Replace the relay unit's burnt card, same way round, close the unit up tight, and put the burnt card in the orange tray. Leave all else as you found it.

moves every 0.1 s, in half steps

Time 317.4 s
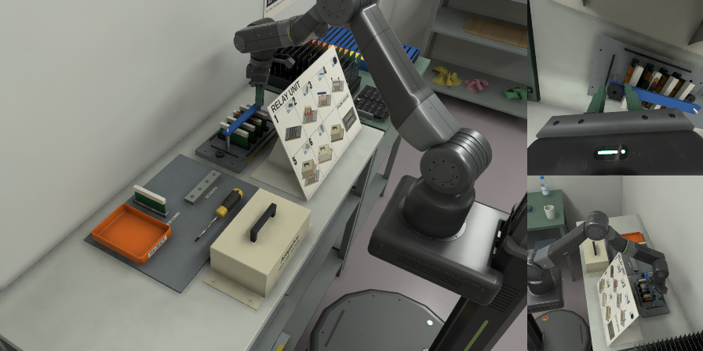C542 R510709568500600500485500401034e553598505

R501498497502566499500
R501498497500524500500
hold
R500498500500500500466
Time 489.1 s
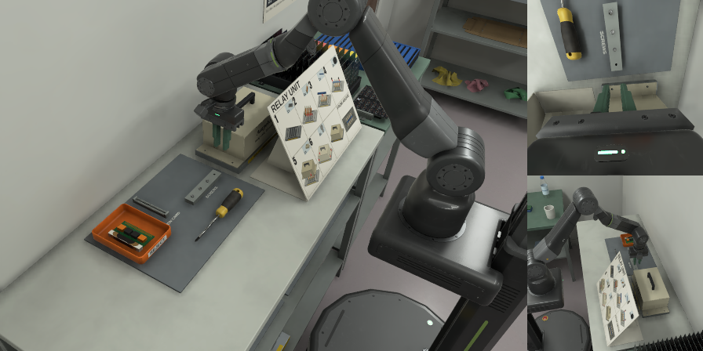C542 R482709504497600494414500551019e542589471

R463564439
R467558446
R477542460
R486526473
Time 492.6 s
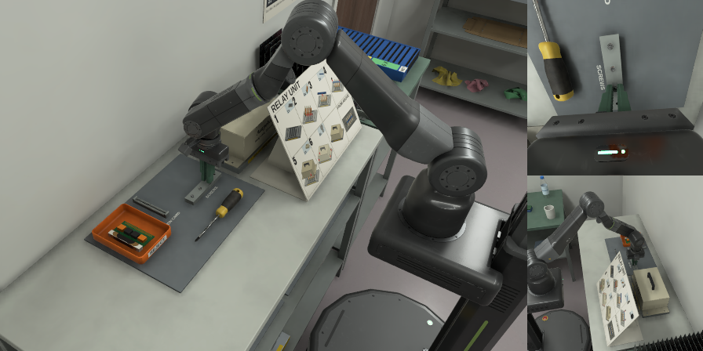C542 R473727492497600494414500551008e531600466

R503476501
R503464508
R506450517
R515436541
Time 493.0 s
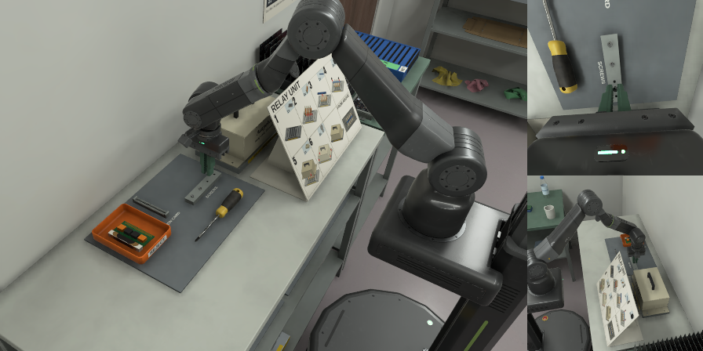C542 R474719494497600494414500551008e534596466

R524428566
R528426577
R529428579
R529430579500500500500
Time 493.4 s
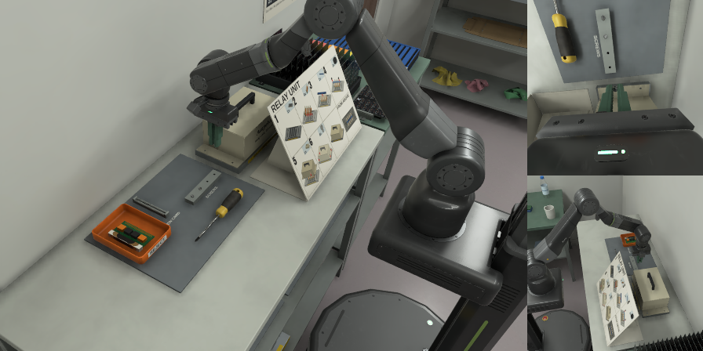C542 R479704509497600494414500551008e542588473

R530432581
R531436584
R532442588
R534454592
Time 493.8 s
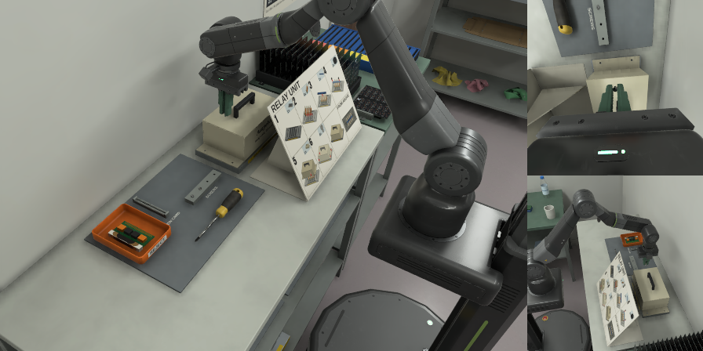C542 R485690527496600494414500551008e549585480

R533468596
R535484600
R535494602
R538500603
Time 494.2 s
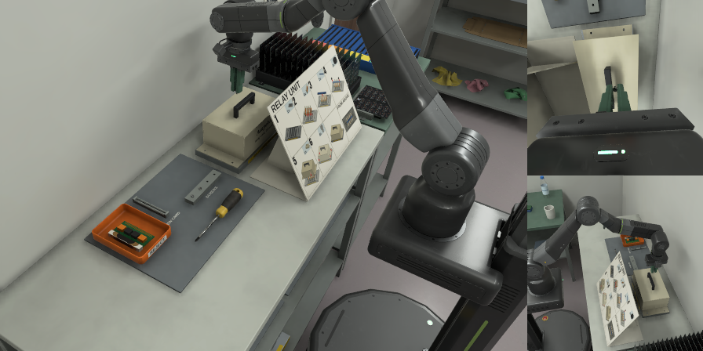C542 R493686549497600494414500551008e552588491

R537506601
R537518599
R534528598
R533538595
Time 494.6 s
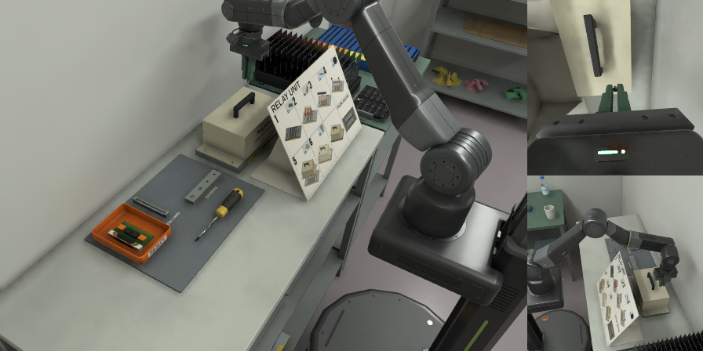C542 R500690571497600494414500551008e553598505

R532548586
R524572559
R514590533
R504598511
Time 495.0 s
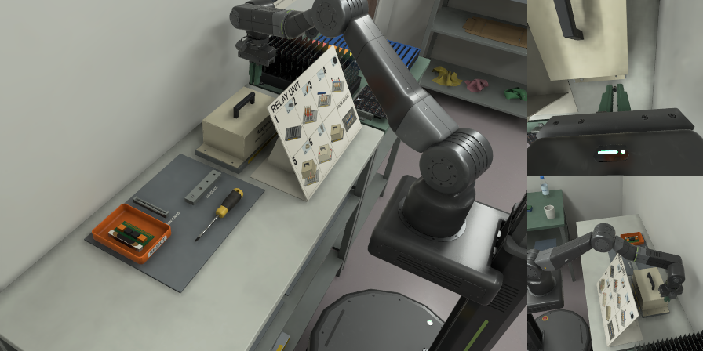C542 R505702585497600494414501551007e552611516

R501592502
R501572497
R501546497
R501520497
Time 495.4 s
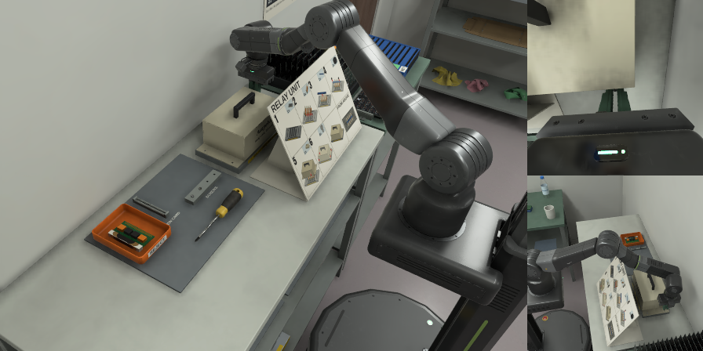C542 R505721586497600494414500551007e550620519

hold
hold
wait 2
R500498496
R500496494
